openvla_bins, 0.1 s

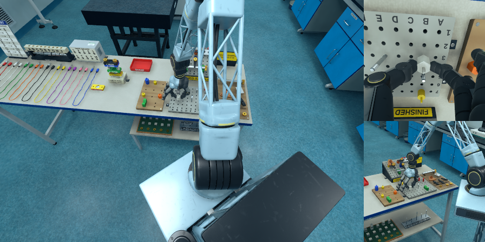R -22 -167 1058, -5 52 85, -99 -10 1, 19, tips 0 -24 175, 30 95 176, 0 18 177, -30 94 176. Camera 875, 0 -53 -85

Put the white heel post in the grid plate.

128 129 129 128 128 128 7 128 128 128 128 128 128 128 128 128 128 128 128
